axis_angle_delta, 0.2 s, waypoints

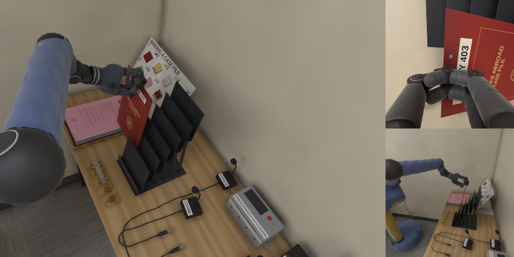R 555 -885 341, 45 -78 -44, -23 37 -90, 0, tips 0 4 161, 15 -26 119, -15 -26 118. Base. Camera -247 -946 1014, 67 -13 -73, -1 -98 18

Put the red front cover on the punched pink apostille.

position: 2.6 1.6 0.1; rotation: -0.84 -0.23 -0.49 0.3; thumb: 0.0 1.2 -1.0; index: 0.0 -0.2 0.1; middle: 0.0 -0.2 0.0
base: 0.0 0.0 0.0
